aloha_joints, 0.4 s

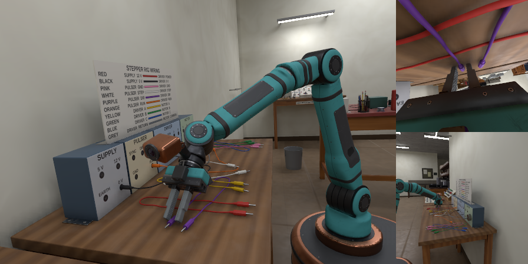R joints -62 13 101 49 35 -70, 374 781 16, -10 73 -67, -99 -14 0, 22. Camera 3 1161 310, 58 -80 -18, -81 -57 -9
[-1.074, 0.230, 1.754, 0.859, 0.614, -1.221, 0.20]

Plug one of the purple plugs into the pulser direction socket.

[-1.073, 0.233, 1.757, 0.881, 0.610, -1.239, 0.00]
